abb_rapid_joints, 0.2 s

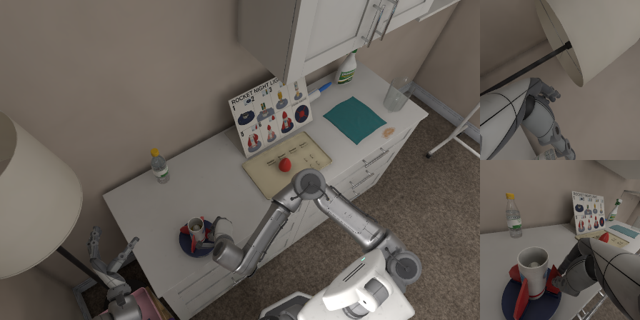R joints 114 4 -85 102 71 -102 170, 507 256 116, 32 28 -90, 74 -67 6, 0, tips 17 41 134, 18 56 135, 7 49 68, -11 46 60. L joints 38 133 -63 108 -86 -36 -60, 528 546 356, 76 -63 16, -63 -77 -3, 104, tips 9 10 133, 25 -112 135, 7 -113 135, -11 -113 131. Torso joints 557. Base. Camera 35 392 1333, 49 -26 -83, -44 -90 2
T_ROB_R: MoveAbsJ [114.2,3.8,-84.7,102.0,71.0,-101.7,170.1], vmax, fine, tool0;
T_ROB_R: g_MoveTo 0.0;
T_ROB_R: Set_thumb [17.0,41.1,133.6];
T_ROB_R: Set_index [17.9,56.3,135.3];
T_ROB_R: Set_middle [7.0,48.6,67.8];
T_ROB_R: Set_ring [-10.8,46.2,60.1];
T_ROB_L: MoveAbsJ [37.7,133.1,-63.1,107.7,-85.5,-35.9,-59.9], vmax, fine, tool0;
T_ROB_L: g_MoveTo 103.7;
T_ROB_L: Set_thumb [8.8,10.0,133.1];
T_ROB_L: Set_index [24.9,-112.4,134.9];
T_ROB_L: Set_middle [6.5,-112.7,135.3];
T_ROB_L: Set_ring [-11.4,-113.2,131.3];
Set_torso [556.7];
Set_base [0.0,0.0,0.0];

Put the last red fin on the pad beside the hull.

T_ROB_R: MoveAbsJ [113.9,3.7,-85.1,101.9,71.0,-101.8,170.4], vmax, fine, tool0;
T_ROB_R: Set_thumb [19.0,74.0,117.7];
T_ROB_R: Set_index [24.9,24.0,116.7];
T_ROB_R: Set_middle [7.0,48.7,67.7];
T_ROB_R: Set_ring [-10.8,45.9,59.8];
T_ROB_L: Set_thumb [8.8,9.9,133.1];
T_ROB_L: Set_index [24.9,-112.5,134.8];
T_ROB_L: Set_middle [6.5,-112.5,135.3];
